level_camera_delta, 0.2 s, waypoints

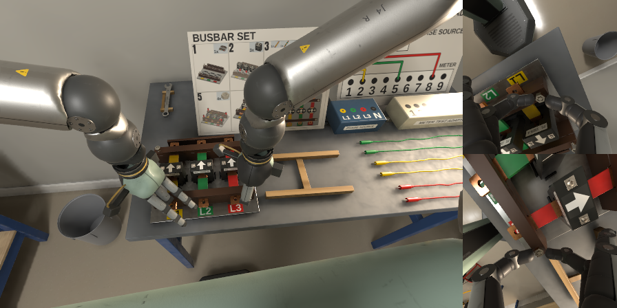R 49 526 252, -1 100 0, 34 1 94, 15, tips 0 -17 129, 23 96 135, 0 15 130, -23 101 130. L -189 526 227, 0 100 0, -88 -1 47, 15, tips 0 17 129, 23 -102 129, 0 -16 131, -23 -100 131. Base. Head -9 56. Camera 592, 0 83 56, 100 0 0

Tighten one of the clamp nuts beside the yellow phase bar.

R501500500500497500501t500500500i500505496m500500500r500502498 L500500499500500500499t500501500i500501501m500500500r500497497 B500500500 E505500
